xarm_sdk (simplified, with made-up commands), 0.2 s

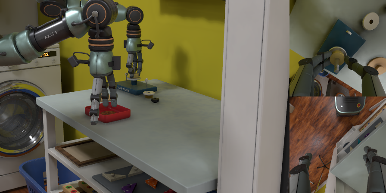R 518 -194 159, 0 0 -100, 0 100 0, 126, tips 0 -75 146, 12 74 147, -12 74 147. L 437 600 71, 0 0 -100, -17 -98 0, 29, tips 0 23 145, 12 -22 146, -12 -24 147. Base. Camera 816 -1285 503, -17 95 -27, 98 17 0
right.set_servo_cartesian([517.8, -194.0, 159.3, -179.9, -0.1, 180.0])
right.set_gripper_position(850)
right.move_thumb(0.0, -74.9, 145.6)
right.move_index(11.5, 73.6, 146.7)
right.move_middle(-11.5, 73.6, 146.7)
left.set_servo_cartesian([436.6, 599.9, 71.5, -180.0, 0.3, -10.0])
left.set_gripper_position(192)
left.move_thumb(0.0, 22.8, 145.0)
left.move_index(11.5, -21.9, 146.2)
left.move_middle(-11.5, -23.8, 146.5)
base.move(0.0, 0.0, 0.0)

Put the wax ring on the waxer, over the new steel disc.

right.set_servo_cartesian([517.7, -194.1, 159.4, -180.0, -0.1, 180.0])
left.set_servo_cartesian([436.2, 599.9, 71.3, -180.0, 0.3, -10.0])
left.set_gripper_position(213)
left.move_thumb(0.0, 25.4, 145.0)
left.move_index(11.5, -23.9, 146.2)
left.move_middle(-11.5, -25.8, 146.5)
base.move(-0.1, 0.0, 0.0)
